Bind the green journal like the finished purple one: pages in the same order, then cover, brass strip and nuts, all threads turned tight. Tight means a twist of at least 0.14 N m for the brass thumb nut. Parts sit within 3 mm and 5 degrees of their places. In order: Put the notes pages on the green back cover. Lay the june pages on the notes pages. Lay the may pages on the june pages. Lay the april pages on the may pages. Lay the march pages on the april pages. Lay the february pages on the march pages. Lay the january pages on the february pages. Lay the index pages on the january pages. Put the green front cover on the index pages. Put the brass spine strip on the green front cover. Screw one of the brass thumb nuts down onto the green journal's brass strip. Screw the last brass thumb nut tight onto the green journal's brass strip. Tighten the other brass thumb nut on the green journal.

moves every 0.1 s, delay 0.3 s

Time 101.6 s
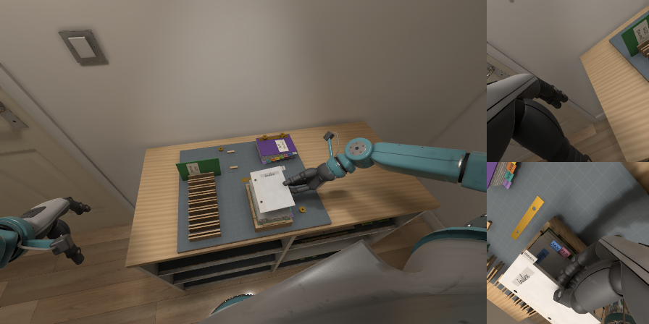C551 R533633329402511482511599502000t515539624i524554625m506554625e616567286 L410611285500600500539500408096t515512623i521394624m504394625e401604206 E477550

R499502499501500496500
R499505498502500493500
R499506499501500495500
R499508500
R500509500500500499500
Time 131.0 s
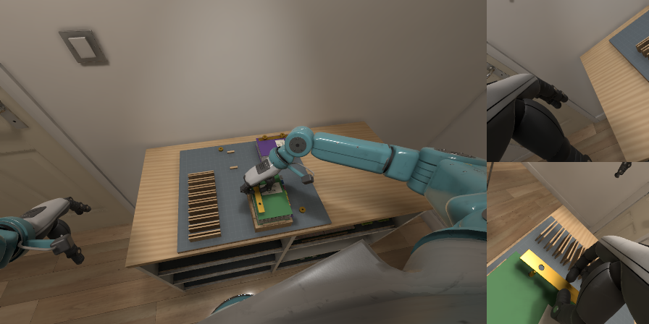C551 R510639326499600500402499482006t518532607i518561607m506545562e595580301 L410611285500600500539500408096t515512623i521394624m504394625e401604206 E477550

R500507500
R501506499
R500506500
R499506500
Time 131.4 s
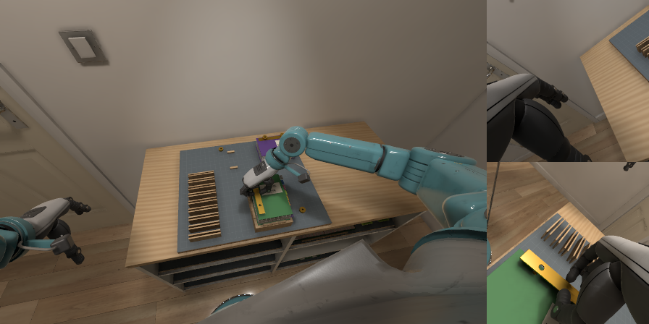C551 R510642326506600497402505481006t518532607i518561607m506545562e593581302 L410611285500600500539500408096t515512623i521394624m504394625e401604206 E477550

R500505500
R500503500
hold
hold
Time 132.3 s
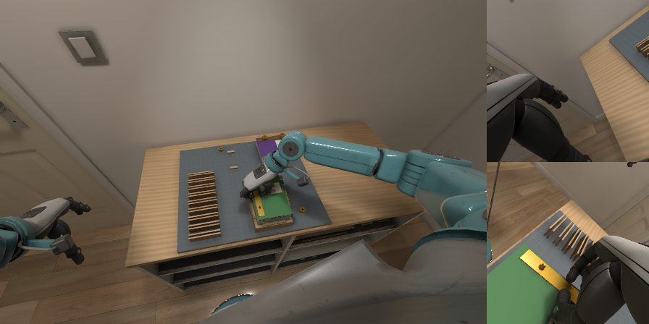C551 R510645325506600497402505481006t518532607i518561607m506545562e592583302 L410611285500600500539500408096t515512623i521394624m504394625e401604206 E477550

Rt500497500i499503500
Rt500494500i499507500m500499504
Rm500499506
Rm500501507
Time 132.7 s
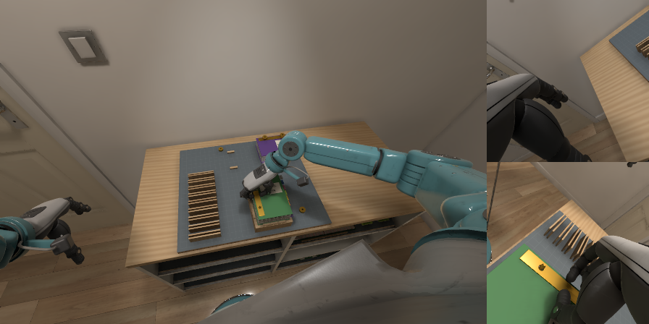C551 R510645325506600497402505481007t518531607i518561607m506545562e592583302 L410611285500600500539500408096t515512623i521394624m504394625e401604206 E477550

Rm500500506
Rm500500506
R500499500
R500497500
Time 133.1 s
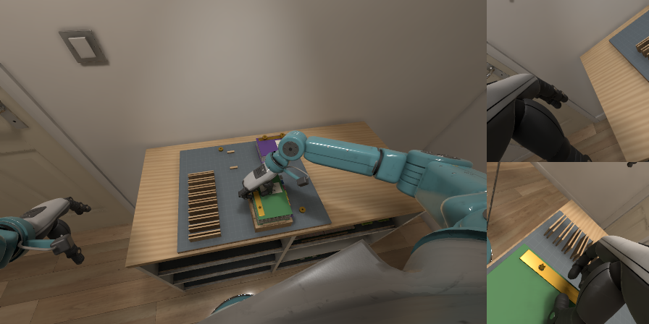C551 R510645325506600497402505481016t518525607i517568607m506544569e592583302 L410611285500600500539500408096t515512623i521394624m504394625e401604206 E477550

R500494500
R500490500
R500484501
R500479500
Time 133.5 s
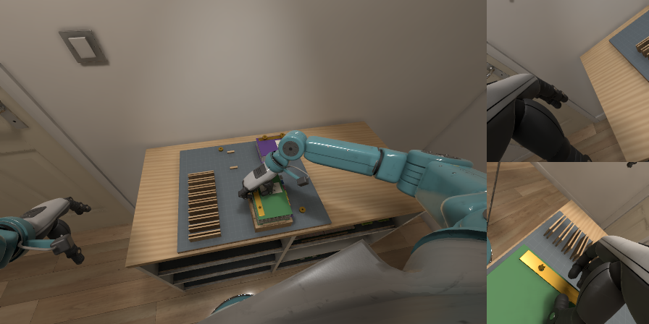C551 R510644325506600497402505480016t518525607i517568607m506544574e592583302 L410611285500600500539500408096t515512623i521394624m504394625e401604206 E477550

R500481500e503490505
hold
R500498500
hold
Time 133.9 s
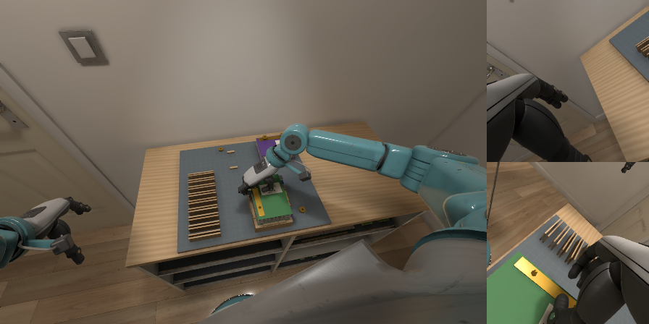C551 R510637325505600498402505480016t518525607i517568607m506544574e594579303 L410611285500600500539500408096t515512623i521394624m504394625e401604206 E477550

hold
Rt500499501i500501503m500500501
Rt500494508i500509511m499501512
Rt500482516i502522517m498510532
Rt501472516i502532513m499538547
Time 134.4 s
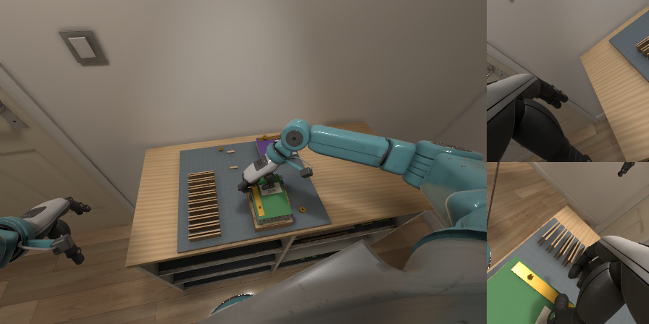C551 R510635326506600497402505481016t518525607i517568607m506544574e594578304 L410611285500600500539500408096t515512623i521394624m504394625e401604206 E477550

Rt501470509i505527506m501559539
Rt498480501i506515500m502546519
Rt497491499m502527502
Rt497496499m501512499
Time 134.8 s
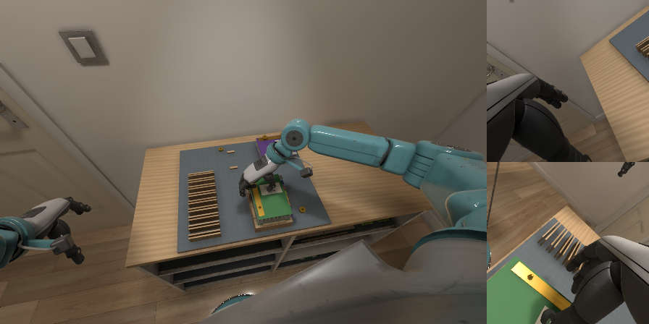C551 R510636326506600497402505481075t518498625i519601625m505575622e594578304 L410611285500600500539500408096t515512623i521394624m504394625e401604206 E477550

Rm500508500
hold
hold
R510496500500493500500t500505501i500491501m500493500
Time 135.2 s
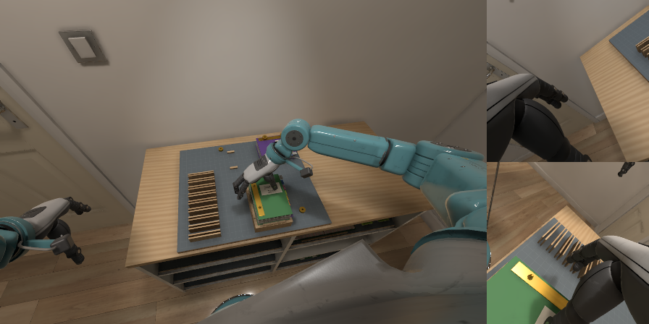C551 R510636326506600497402505481096t515489623i524605624m507604625e594578304 L410611285500600500539500408096t515512623i521394624m504394625e401604206 E477550

R521493499500485500500t500510501i500486501m500488500
R529494499499479501500t500512501i500486501m500488500
R534497499499476502500t500513500i500488500m500488500
R536498499499475502500t500512500i500489500m500488500
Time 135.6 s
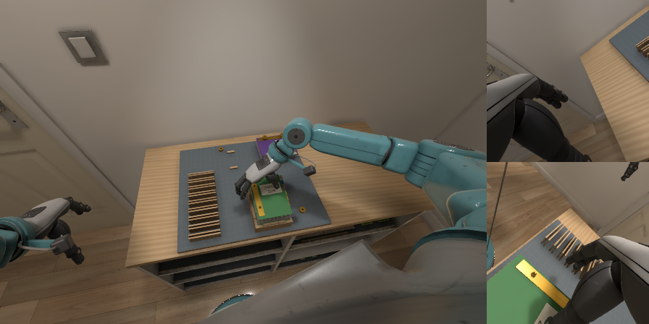C551 R513634325506600498404505474096t515491624i524600625m506603625e594578303 L410611285500600500539500408096t515512623i521394624m504394625e401604206 E477550

R537500498499474501500t500512500i500489500m500488500
R537501498499474501500t500512500i500489500m500488500
R536502498500474501500t500511500i500488500m500488500
R536504499500474501500t500510500i500495500m500489500
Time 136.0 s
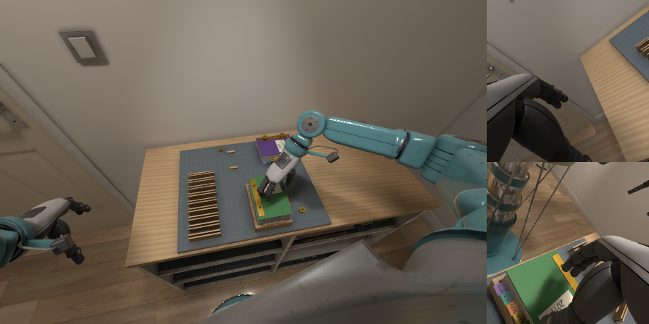C551 R527633325504600499419502442064t515506624i524584626m506587625e599574302 L410611285500600500539500408096t515512623i521394624m504394625e401604206 E477550

R535508499500475502500t500508500i500495500m500495500
R531514499500478502500t500503500m500496500
R525521498500482501500t500503500
R514529499500489500500t500503499i500497499m500497499
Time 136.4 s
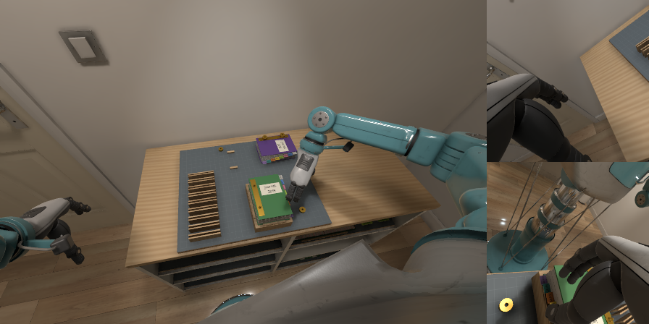C551 R544635324501600499450500413037t515520625i524573626m506572625e602571301 L410611285500600500539500408096t515512623i521394624m504394625e401604206 E477550

R505534500t500501500i500499500m500499500
R501532500t500501500
R500526499i500501500
R500517500
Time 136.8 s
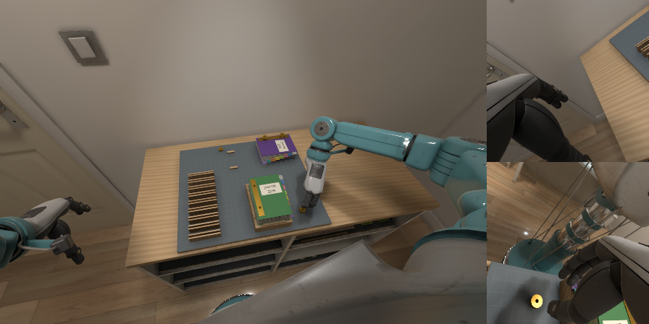C551 R551647324500600499466499406031t515524624i524569625m506570625e600575300 L410611285500600500539500408096t515512623i521394624m504394625e401604206 E477550

R500509500
hold
R500501500
hold
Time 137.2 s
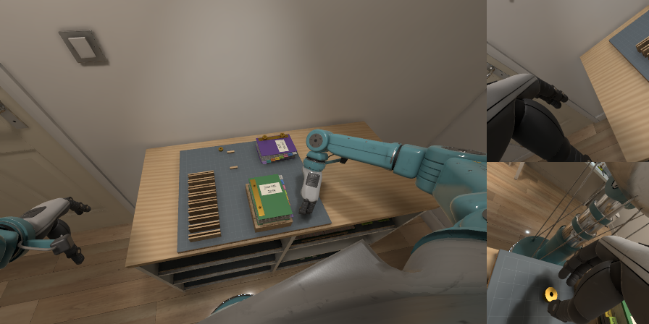C551 R551655324500600499466499406032t515523624i524570625m506570625e598578300 L410611285500600500539500408096t515512623i521394624m504394625e401604206 E477550

hold
R500500500
hold
R500502500
R500508498
R499515496501500500500
R499516497
